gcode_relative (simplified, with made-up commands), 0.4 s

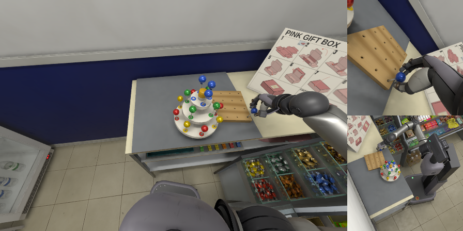R 477 -282 92, 6 -2 -100, 99 11 6, 26, tips 12 20 104, 20 58 106, 5 58 105, -8 33 55. Base. Head 9 56. Camera 120 9 511, 55 9 -83, 16 -99 0

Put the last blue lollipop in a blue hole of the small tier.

G91 G1 X0.3 Y0.3 Z-0.1 A0.0 B0.0 C0.0 S6.7
M100 (thumb) 0.1 1.7 0.0
M100 (index) -0.4 -3.1 0.1
M100 (middle) 0.0 -3.4 0.0
